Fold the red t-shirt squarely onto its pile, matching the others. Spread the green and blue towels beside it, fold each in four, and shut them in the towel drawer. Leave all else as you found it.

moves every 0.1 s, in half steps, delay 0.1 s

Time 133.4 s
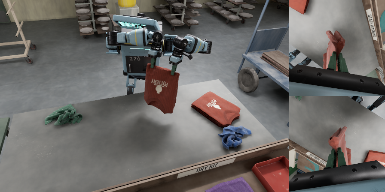C541 R524691548488597479548524584007e456652573 L559692528488597479452476415007e620669586

B499528548
B499531552
B499533556
B499535559
B499536562
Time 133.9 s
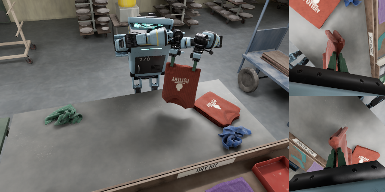C541 R562691556492597477530524592007e490652567 L600692544492597477471476408007e648669613

B499536562
B499537562
B499537562
B498536561
B498534559
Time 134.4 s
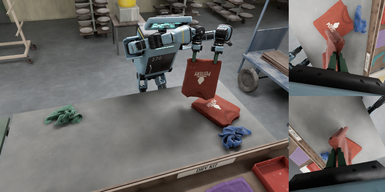C541 R606691577498597476505524597007e531652569 L646692576498597476495476403007e673669651

B499532556
B500530551
R499500499 B500527545
B500524540
B500520534
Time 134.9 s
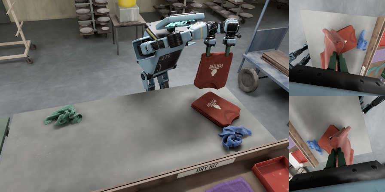C541 R633691599503597476488524596007e562652577 L673692604503597476513476404007e685669684

B500516527
B500511520
B500507512
B500503505
hold
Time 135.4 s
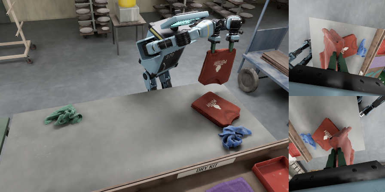C541 R640691606504597476482524595007e572652581 L679692613504597476518476405007e688669697

hold
hold
hold
hold
hold
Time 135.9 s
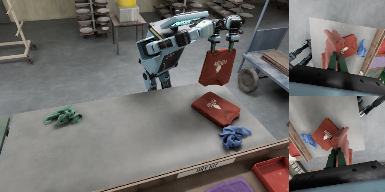C541 R640691606504597476483524596007e572652581 L679692613504597476518476405007e688669697

hold
hold
hold
hold
hold
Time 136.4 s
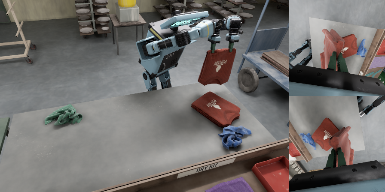C541 R640691606504597476482524596007e572652581 L679692613504597476518476405007e688669697

hold
hold
hold
hold
hold
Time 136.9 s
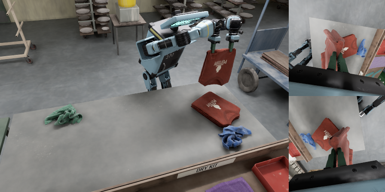C541 R640691606504597476482524596007e572652581 L679692613504597476518476405007e688669697

hold
hold
hold
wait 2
R502500493497498500500 L500500494499498499500
R503500483496496498500 L500500489496496498500
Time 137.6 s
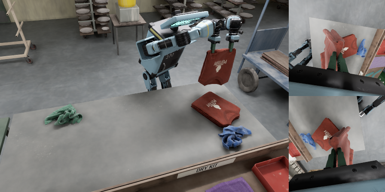C541 R640691605504597476482524595007e572652581 L679692613504597476518476405007e688669696

R505498468492494497500 L502498479493494498500
R506498453489492497500 L502498468489492497500
R509498442486490494500 L504498458485490495500
R512498437483488494500 L504498455483488494500
R512496434483486494500 L506496453483486494500
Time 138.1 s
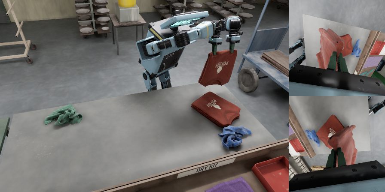C541 R642691594510594467477534591007e569652577 L680692605509594467523466409007e688669693

R512496434483486494500 L507496452483486494500
R513498435483486494500e479496481 L507498452483486494500
R516498435483486494500 L507498452483488494500
R516494435482488492500 L510496452483488494500
R516498435483488494500 L511498451483488494500e494494479
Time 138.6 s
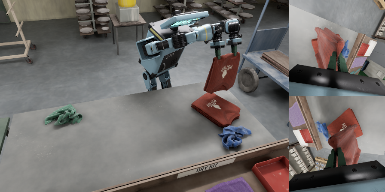C541 R645690576520587455468549581007e564653571 L682691591519587455532451419007e687669687

R516498435482486495500 L513498449482486495500
R516496435480486494500 L513496449482488492500
R519494438483488491500 L514494451483490491500
R519498438486492491500e488502487 L514496451485490492500
R520498437486494491500e489508486 L516498450485492492500
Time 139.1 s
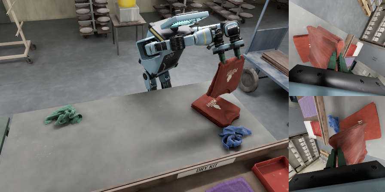C541 R650689558531578445463563568007e560655566 L685690578530578445537437431007e685669680

R520496437486494491500e491512484 L516498450486494491500
R519500438486494491500e495512486 L517500451486494491500
R520500437486492491500e491512484 L517500448485494490500
R520502440486492491500 L517502448486494491500
R520498440485494490500 L517496448486492491500
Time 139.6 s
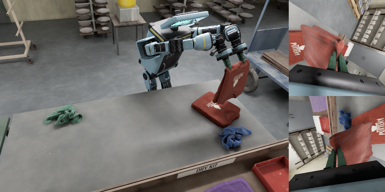C541 R656689539541566438465575556007e558659562 L690690562540567437535425443007e682670671

R520502440486494491500 L517500448488492490500
R523502440486494491500 L517502448486494488500
R523502440486494491500 L519502447485494490500
R522504441486494491500 L519502447486494491500
R523504440486494491500e503518494 L519502447486494491500
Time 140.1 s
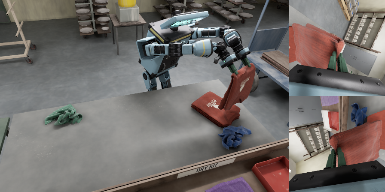C541 R662690524549556433468583546007e559665559 L695691549549556433532417454007e677674660

R523504440486494488500e507518496 L519502447485494490500e476508460
R524502441486492488500 L520504445486494491500
R524502444486492491500 L519500447486494491500
R521508450487494493500 L517508451489494491500
R520502457489496494500 L515504458489494491500
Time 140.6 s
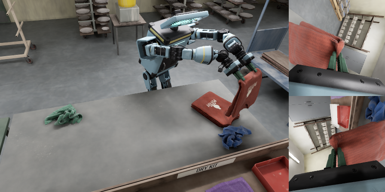C541 R669691508558543430473590533007e561671558 L700692534557543430527410466007e669678648

R514500471493498496500 L511498471492496494500
R509500483496498496500 L506500483494498497500
R504500493 L502500493
hold
L500498500499500499500
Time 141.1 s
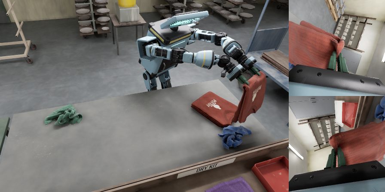C541 R671691502560538430475593529007e564674559 L702693528560538430525408471007e665680644

hold
hold
hold
hold
hold
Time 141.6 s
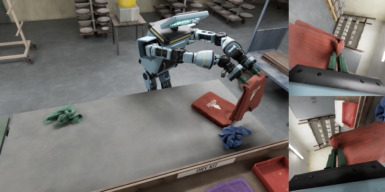C541 R671691502560538430476593529007e564674559 L702693528560538430524407471007e666680644

hold
hold
hold
hold
hold
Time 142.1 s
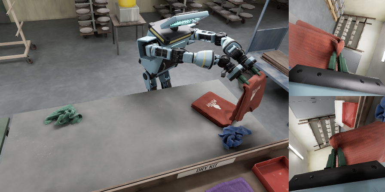C541 R671691502560538430476593529007e563674559 L702693528560538430524407471007e666680644

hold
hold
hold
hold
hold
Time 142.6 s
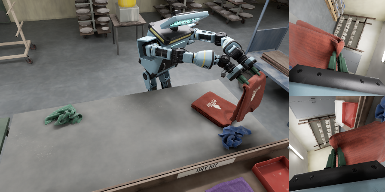C541 R671691502560538430476593529007e563674559 L702693528560538430524407471007e666680644

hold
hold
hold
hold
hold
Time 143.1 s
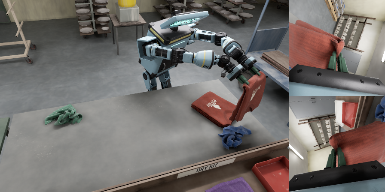C541 R671691502560538430476593529007e563674559 L702693528560538430524407471007e666680644

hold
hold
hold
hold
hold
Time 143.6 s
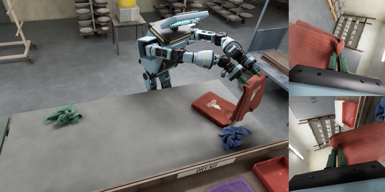C541 R671691502560538430476593529007e563674559 L702693528560538430524407471007e666680644

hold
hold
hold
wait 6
R500506500 L500506500
R501514499 L500514500
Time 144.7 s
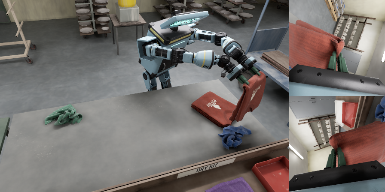C541 R671692502560538430476593529007e563674559 L702693528560538430524407471007e666680644

R501528499 L501528499501500501500
R501540499501500501500 L503538497
R501550499503500503500 L500550497501500501500
R500554500503500503500e503516497 L500554500503500503500
R494556508504500504500 L496554507505500506500
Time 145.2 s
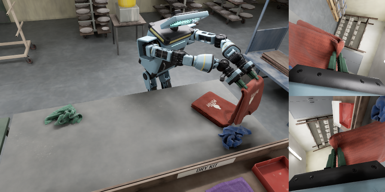C541 R672705502559540431474591531007e564679558 L702706528559541431527409469007e666685643

R487552515507500507500 L490554515507500507500e513510507
R480548522510500507500 L481548523508500506500
R475544529510500507500 L474544530510500507500
R472538535510500507500 L469538534508500509500
R468534536511500509500 L468536536508500509500
